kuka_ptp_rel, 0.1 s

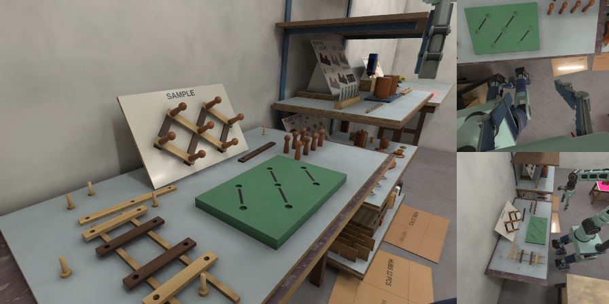R joints -3 -18 -53 123 -16 69 -42, 177 -271 1040, 0 0 -100, -1 -100 0, 105. Torso joints 290. Base. Camera 242 387 1073, 46 -81 -36, -87 -50 0

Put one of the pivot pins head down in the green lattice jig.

PTP_REL {A1 -0.06, A2 -0.02, A3 3.11, A4 2.41, A5 0.44, A6 -1.64, A7 4.10}
GRIP(72.2)
